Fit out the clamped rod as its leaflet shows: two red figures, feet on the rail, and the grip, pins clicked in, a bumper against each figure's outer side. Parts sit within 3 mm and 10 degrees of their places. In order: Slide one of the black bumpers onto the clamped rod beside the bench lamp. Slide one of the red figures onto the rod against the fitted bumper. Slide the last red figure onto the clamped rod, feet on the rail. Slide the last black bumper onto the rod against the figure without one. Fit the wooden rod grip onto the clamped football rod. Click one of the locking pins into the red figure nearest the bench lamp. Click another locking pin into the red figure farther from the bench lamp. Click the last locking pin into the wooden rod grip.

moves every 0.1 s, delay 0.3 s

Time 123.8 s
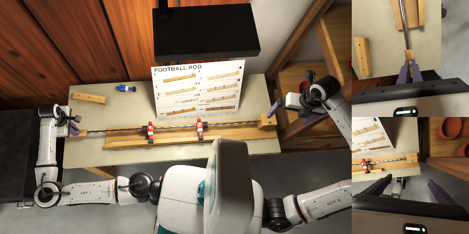C570 R611732334500600500598500481128e645681268 L383785335500600499507499400012e394725261

hold
L500492500
L500478500
L500463500
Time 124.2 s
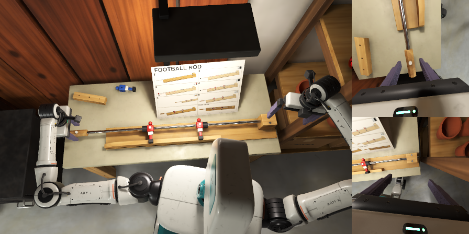C570 R611732334500600500598500481128e645681268 L384785335500600499507499400064e394725261

L500454500
L500456500500500500500e500494512
L500467500e501490507
L500480500e501491505
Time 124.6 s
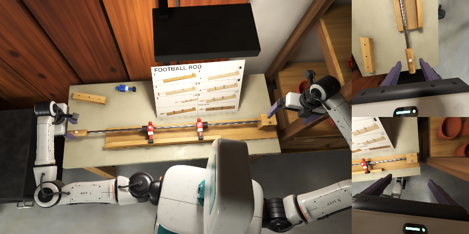C570 R611732334500600500598500481128e645681268 L383775335500600499507499400064e394725263

L500492500e500498504
Le500500501
hold
L500500500
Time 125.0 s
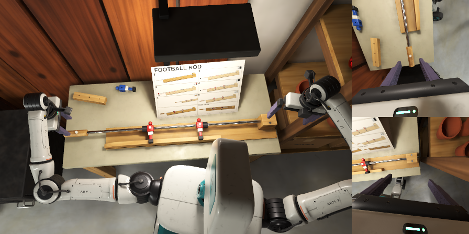C570 R611732334500600500598500481128e645681268 L383760335500600500507500400064e394722266

hold
L508501501500500500460
L524503502501500500460e501492494
L541504503501500500460e503483491
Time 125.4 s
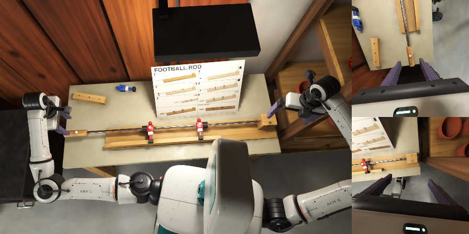C570 R611732334500600500598500481128e645681268 L384760335500600500507500400064e394722267

L554505503e502487497
L562506505500500499460e500498507
L564506505500500499468
L564507504
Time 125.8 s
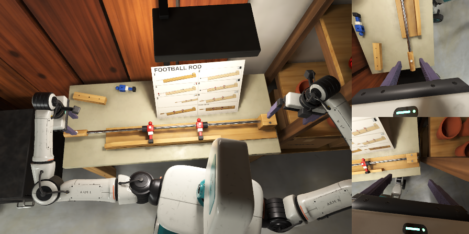C570 R611732334500600500598500481128e645681268 L393761336499600500507500400054e395718264

L564506505
L562506505
L560506505
Re500500499 L558506504e513529554
